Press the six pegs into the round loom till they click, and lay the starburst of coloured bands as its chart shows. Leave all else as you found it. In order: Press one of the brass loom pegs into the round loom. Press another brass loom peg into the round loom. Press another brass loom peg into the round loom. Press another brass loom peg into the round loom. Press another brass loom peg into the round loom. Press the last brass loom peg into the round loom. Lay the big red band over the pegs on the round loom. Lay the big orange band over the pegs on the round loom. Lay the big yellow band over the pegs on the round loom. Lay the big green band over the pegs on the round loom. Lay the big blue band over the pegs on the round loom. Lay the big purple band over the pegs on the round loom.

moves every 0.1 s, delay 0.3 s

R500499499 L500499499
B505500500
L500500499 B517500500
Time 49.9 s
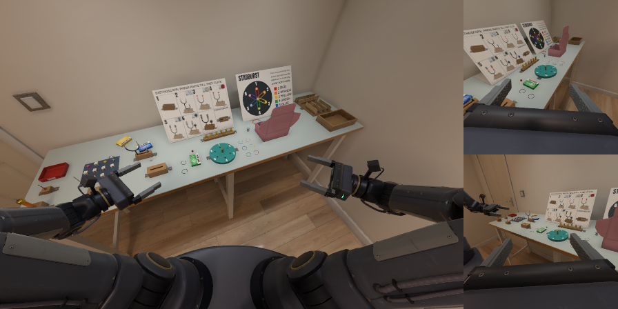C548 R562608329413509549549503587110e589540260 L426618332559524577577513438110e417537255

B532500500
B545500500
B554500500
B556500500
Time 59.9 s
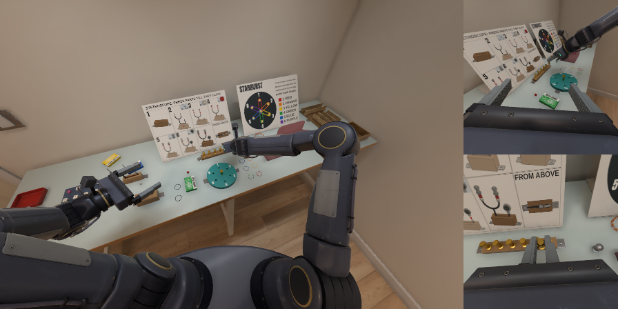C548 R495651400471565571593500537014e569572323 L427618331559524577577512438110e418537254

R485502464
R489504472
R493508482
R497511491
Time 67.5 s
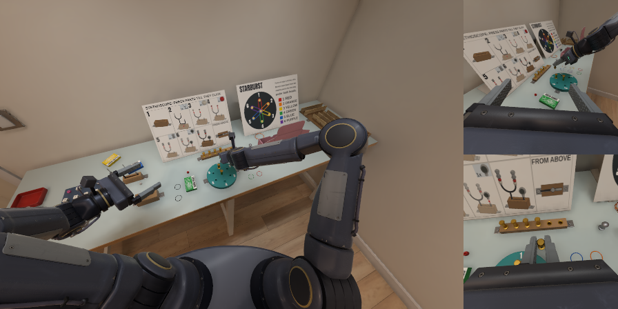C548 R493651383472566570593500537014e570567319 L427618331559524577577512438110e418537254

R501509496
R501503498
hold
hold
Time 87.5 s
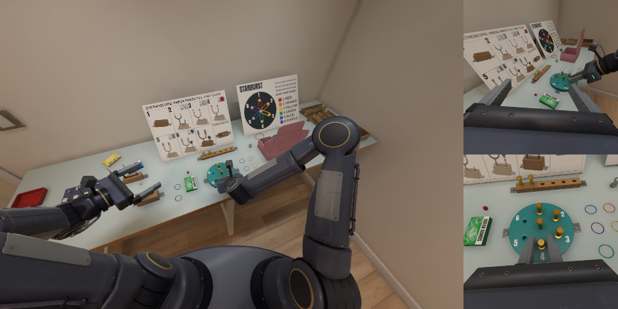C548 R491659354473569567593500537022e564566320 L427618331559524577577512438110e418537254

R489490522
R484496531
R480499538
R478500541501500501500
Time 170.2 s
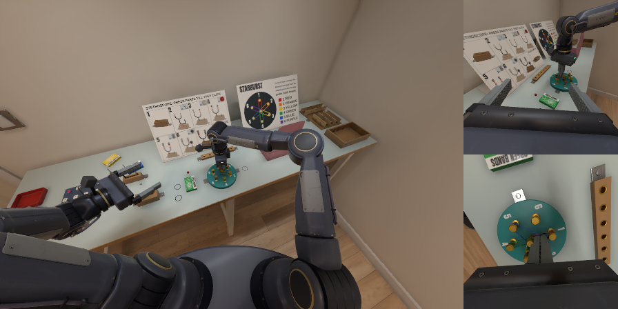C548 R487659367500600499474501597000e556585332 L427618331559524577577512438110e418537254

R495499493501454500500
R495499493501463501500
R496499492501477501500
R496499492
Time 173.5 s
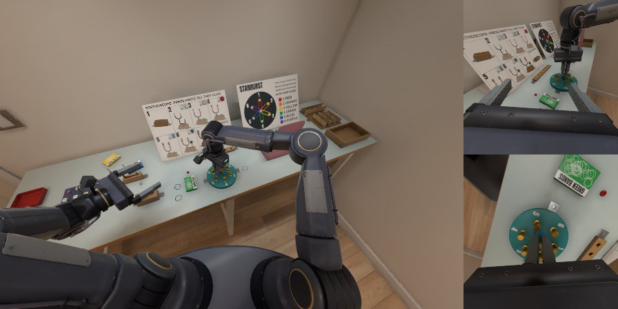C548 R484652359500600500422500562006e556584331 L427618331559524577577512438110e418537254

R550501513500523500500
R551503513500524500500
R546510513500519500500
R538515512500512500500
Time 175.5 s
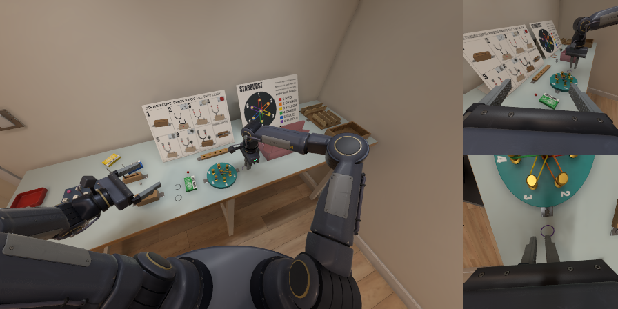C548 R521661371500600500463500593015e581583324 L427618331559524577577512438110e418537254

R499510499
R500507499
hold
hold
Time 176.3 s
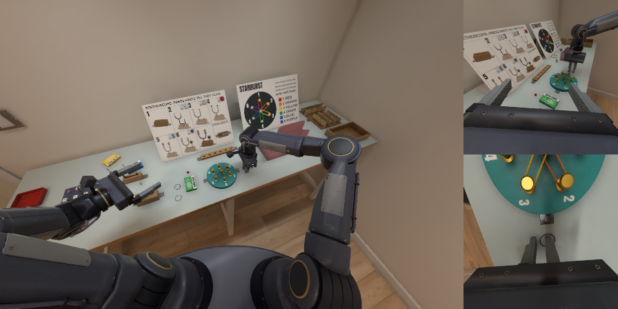C548 R519668371500600500463500593015e580587327 L427618331559524577577512438110e418537254

hold
R500500500501500500497
hold
R500500499500500500500
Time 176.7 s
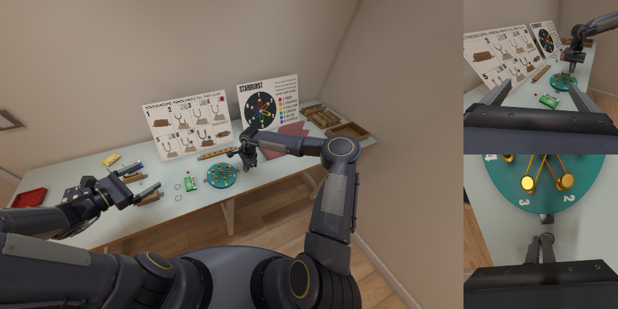C548 R519668371500600500463500593005e580587327 L427618331559524577577512438110e418537254

R500499499
R500493499
R500486499
R501481499
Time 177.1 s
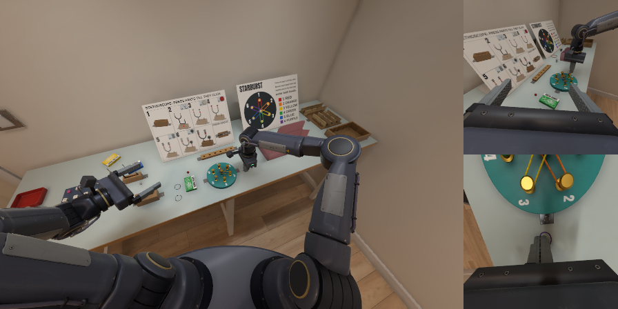C548 R519668371500600500463500593000e580587327 L427618331559524577577512438110e418537254

R501483499
R501489499
R500496499
hold
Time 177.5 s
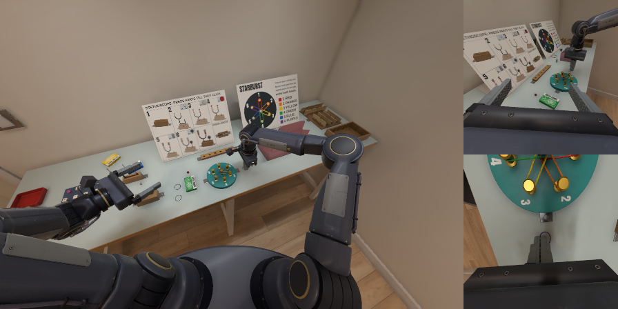C548 R519663371500600500463500593000e580585326 L427618331559524577577512438110e418537254

hold
hold
hold
R499498499500502500500
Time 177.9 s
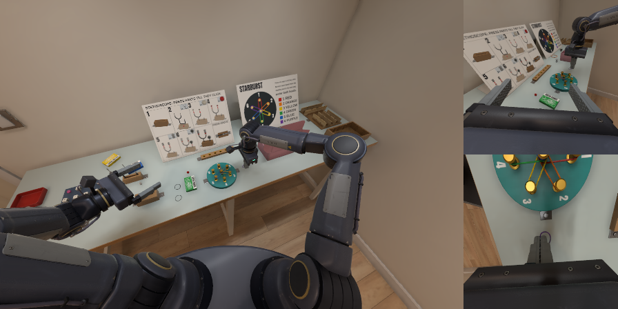C548 R519661371500600500463500593000e580583325 L427618331559524577577512438110e418537254

R493492498500511500500
R486486498500522500500e489494502
R479481497500532500500e484491502
R475480496500537500500
R472482495501539500500
R470486495501540500500
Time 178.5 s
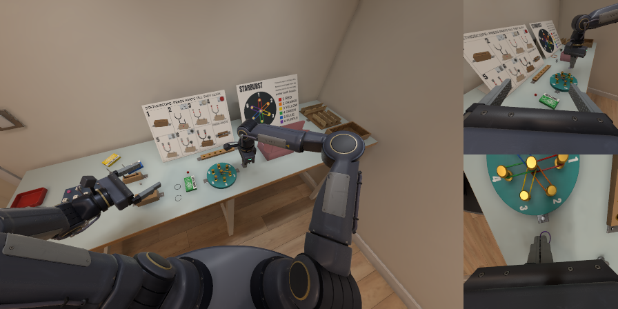C548 R516658370500600500479500598000e577582325 L427618331559524577577512438110e418537254

R468493495500540500500
R465497495500540500500
R465499495500540500500
R465499494500541501500
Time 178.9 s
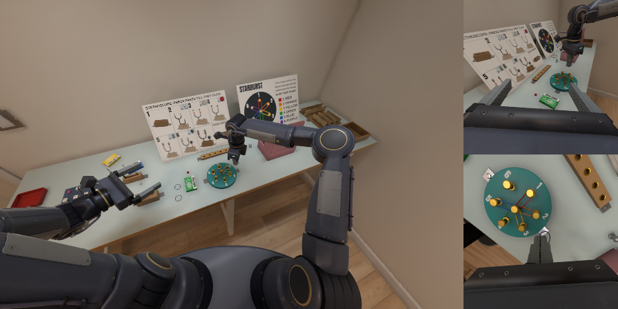C548 R504651369500600501534499594000e568577326 L427618331559524577577512438110e418537254

R465500494500541500500
R465500495501540500500
R466500495501540500500
R469502495500538500500
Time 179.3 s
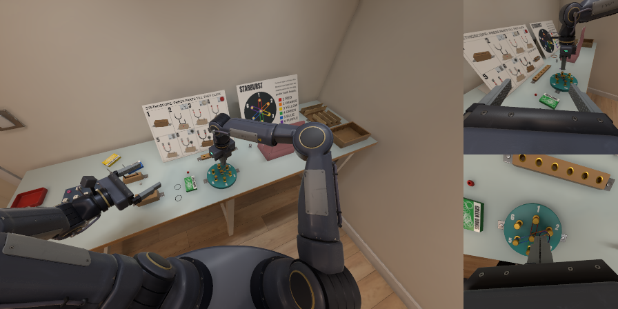C548 R489650367500600500581500558000e554575327 L427618331559524577577512438110e418537254

R476508496500529501500
R485514497501520501500
R493518498500510500500
R499519498
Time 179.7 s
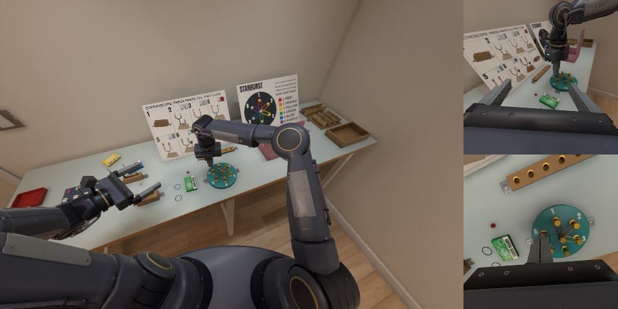C548 R474651365501600500600499504000e540576327 L427618331559524577577512438110e418537254

R504515498
R508507498
R509501499
R507499499
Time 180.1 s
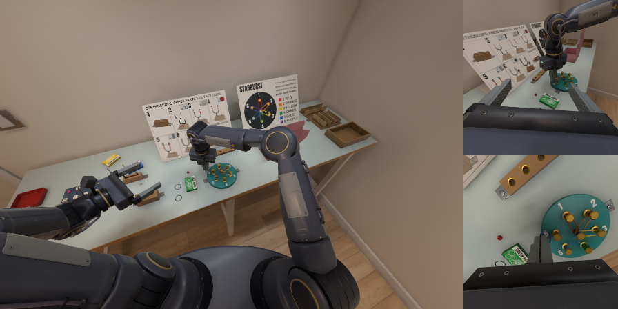C548 R470658365501600499599499485000e535579327 L427618331559524577577512438110e418537254

R505497499
R502495498
R501492499
R501490499
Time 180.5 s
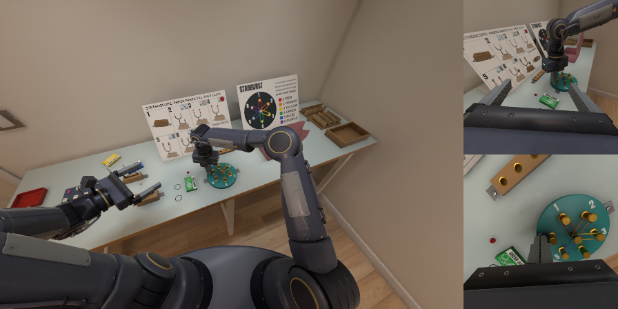C548 R472660364501600500599499486000e538579328 L427618331559524577577512438110e418537254

R502492499
R503495498
R507498498
R511499498
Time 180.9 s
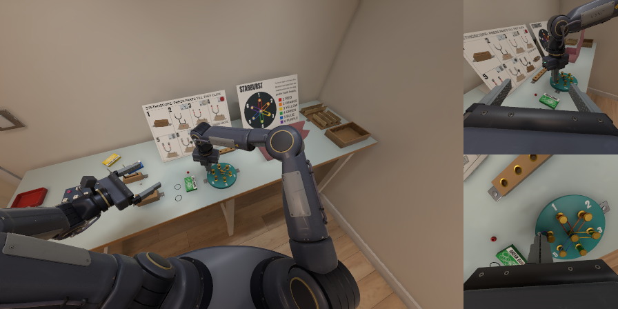C548 R473658364500600500599499486000e538578327 L427618331559524577577512438110e418537254

R513500498
R513500497
R513499497
R512499497
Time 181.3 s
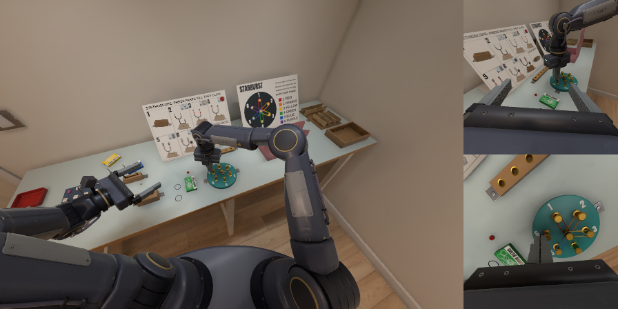C548 R475657364501600500599499486000e541576327 L427618331559524577577512438110e418537254

R513498498
R512496498
R513496497
R515498497
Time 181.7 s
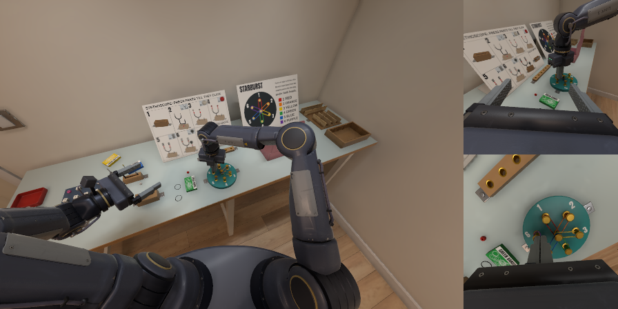C548 R480657363500600500599500486000e545575326 L427618331559524577577512438110e418537254

R517499497
R518499497
R518499497
R516499497
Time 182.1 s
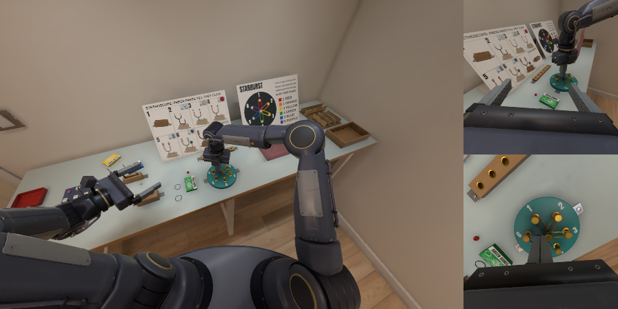C548 R486656362500600500599500486000e550572325 L427618331559524577577512438110e418537254

R512500498
R508502498
R505505499
R504507499
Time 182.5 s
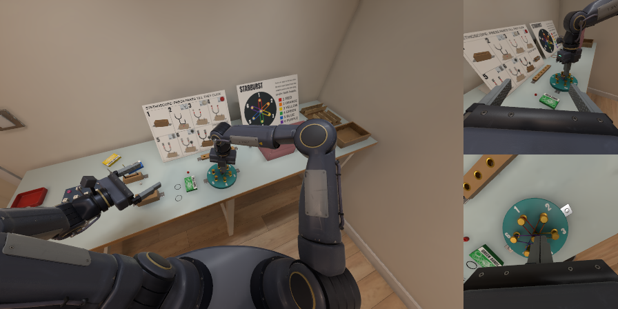C548 R492656361500600500599500486000e556570324 L427618331559524577577512438110e418537254

R503506499
hold
hold
hold
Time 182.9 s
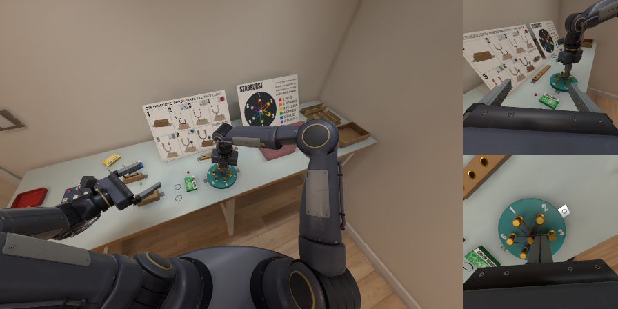C548 R493658361500600500599500486000e557571324 L427618331559524577577512438110e418537254

R503499502500492500500
R503499504500481500500
R502500506501466499500
R500500507501453499500
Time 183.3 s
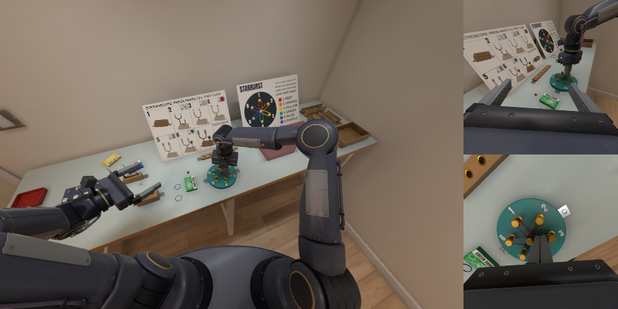C548 R493659361500600500599500487000e557571324 L427618331559524577577512438110e418537254

R499500507500449499500
R498499507500448499500
R497499506500453500500
R496500506500456500500
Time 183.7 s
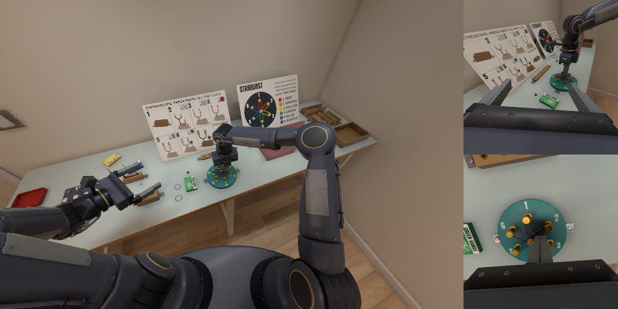C548 R493658364500600500591500541000e558575326 L427618331559524577577512438110e418537254

R495500504501454499500
R494499503501451499500
R493499502500455500500
R493500501500463500500
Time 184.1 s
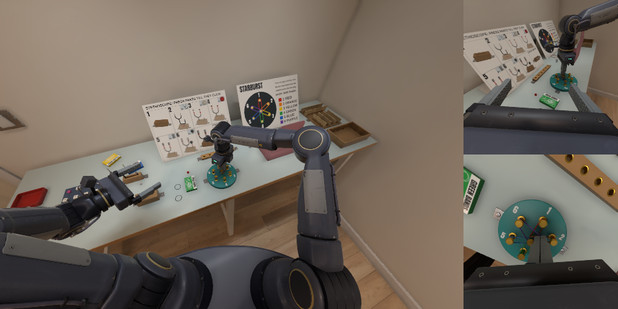C548 R490659366500600500545501589000e558581329 L427618331559524577577512438110e418537254

R493499500501477500500
R493499499
R492499498501503500500
R493499498501511500500
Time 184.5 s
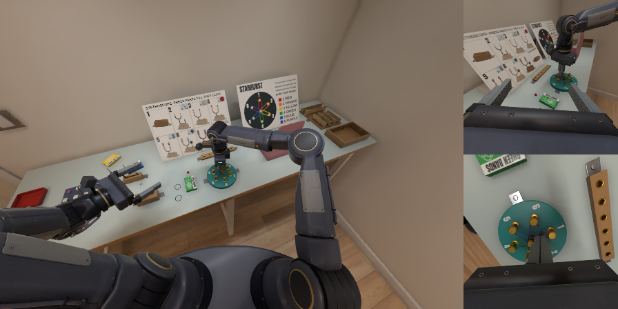C548 R487659367500600499487501599000e555585331 L427618331559524577577512438110e418537254

R493499496500516500500
R495499495500519501500
R498499496501516501500
R500499497501510500508
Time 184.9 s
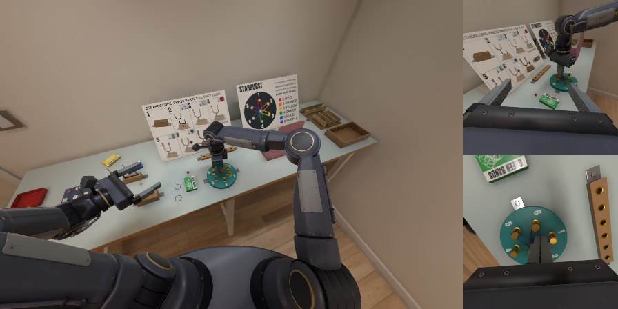C548 R484659366501600500494500600000e553585331 L427618331559524577577512438110e418537254

R499499498500505500500
hold
hold
hold
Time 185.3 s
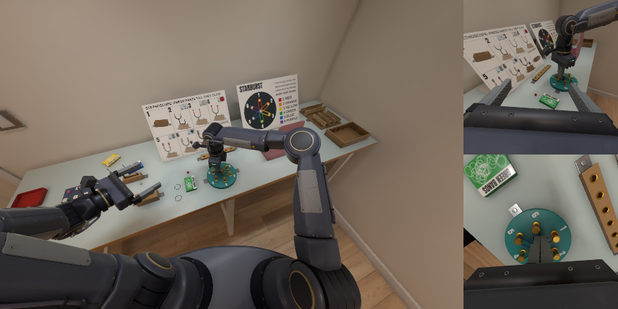C548 R484659365501600500513500599000e552583331 L427618331559524577577512438110e418537254

R501494499
R501489499
R501486499
R501486499
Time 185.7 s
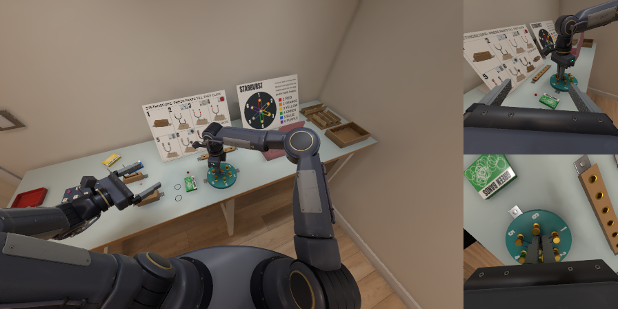C548 R483658365500600500514500599006e552583331 L427618331559524577577512438110e418537254

R501490499
hold
hold
hold
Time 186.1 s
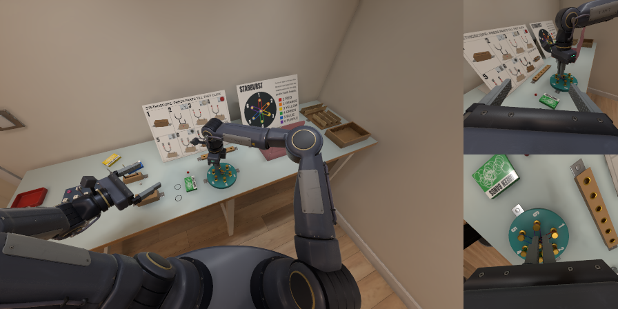C548 R483653365500600500514500599006e552581330 L427618331559524577577512438110e418537254

hold
hold
hold
R502500499
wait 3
R506490499503505504540
R513481500506511509540
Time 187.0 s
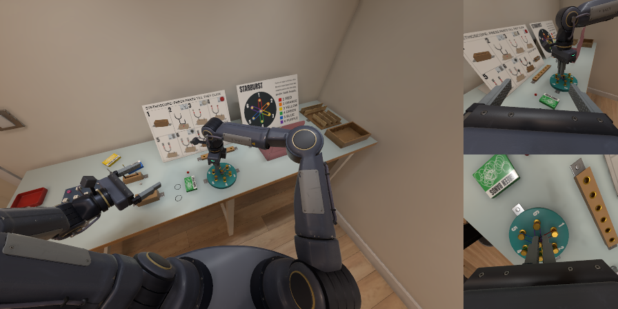C548 R484653365500600500514500599006e552581330 L427618331559524577577512438110e418537254

R522476501508515513540
R528477502510518516540
R535479502511520518540
R541482502511521519500
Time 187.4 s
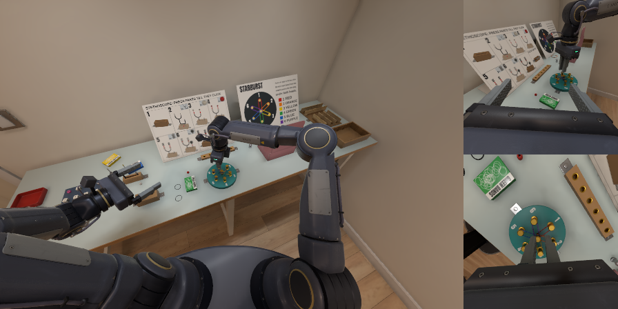C548 R487648365492600506525496597023e559577327 L427618331559524577577512438110e418537254

R547484503512523520500e556479454
R548484503512524520500e547479449
R546484502512523519500
R541486501511520517500
